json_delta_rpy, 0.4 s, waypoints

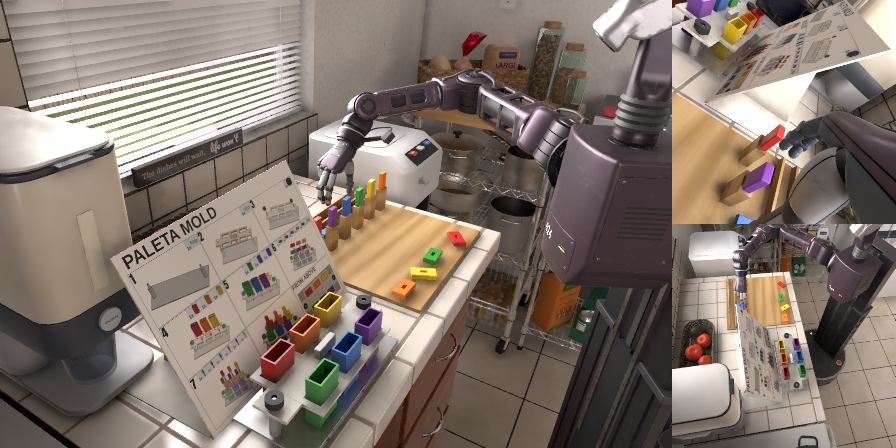R 490 -308 145, 0 1 -100, 62 78 0, 68, tips 12 -2 105, 20 80 105, 6 79 105, -8 34 55, -18 33 50. Base. Camera 473 739 643, 2 -88 -48, -100 -4 3

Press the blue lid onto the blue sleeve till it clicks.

{"arm": {"position": {"x": 17.8, "y": -44.9, "z": -44.2}, "rotation": {"roll": -0.2, "pitch": -0.3, "yaw": 7.9}, "thumb": {"thumb_x": 0.1, "thumb_y": 0.1, "thumb_z": 0.0}, "index": {"index_x": 0.0, "index_y": 0.2, "index_z": 0.0}, "middle": {"middle_x": 0.0, "middle_y": 0.2, "middle_z": 0.0}, "ring": {"ring_x": 0.0, "ring_y": 0.0, "ring_z": 0.1}, "little": {"little_x": 0.2, "little_y": 0.0, "little_z": 0.0}}}
